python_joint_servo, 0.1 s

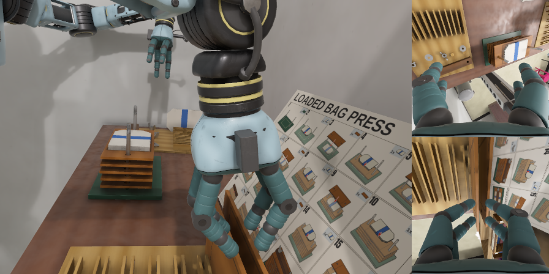R joints 104 51 -120 74 101 -63 15, 594 -358 151, 20 2 -98, 98 9 20, 16, tips 19 -16 131, 19 16 131, -19 16 131, -19 -16 131. L joints 67 74 -52 93 -73 101 -74, 448 357 265, -4 -37 -93, -10 -92 38, 112, tips 19 72 128, 19 -71 128, -19 -71 128, -19 71 128. Torso joints 740. Base. Camera 517 -639 333, 10 96 -27, 99 -7 10
right.servo_j([1.820, 0.887, -2.093, 1.297, 1.764, -1.108, 0.265])
right.gripper.move(0.016)
right.move_thumb(0.019, -0.016, 0.131)
right.move_index(0.019, 0.016, 0.131)
right.move_middle(-0.019, 0.016, 0.131)
right.move_ring(-0.019, -0.016, 0.131)
left.servo_j([1.173, 1.297, -0.905, 1.629, -1.276, 1.767, -1.297])
left.gripper.move(0.112)
left.move_thumb(0.019, 0.072, 0.128)
left.move_index(0.019, -0.071, 0.128)
left.move_middle(-0.019, -0.071, 0.128)
left.move_ring(-0.019, 0.071, 0.128)
torso.move(0.740)
base.move(0.000, 0.000, 0.000)

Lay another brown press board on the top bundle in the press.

right.servo_j([1.814, 0.898, -2.095, 1.312, 1.755, -1.087, 0.272])
right.gripper.move(0.017)
right.move_middle(-0.019, 0.017, 0.131)
left.move_thumb(0.019, 0.071, 0.127)
left.move_index(0.019, -0.072, 0.128)
left.move_middle(-0.019, -0.072, 0.128)
left.move_ring(-0.019, 0.072, 0.128)
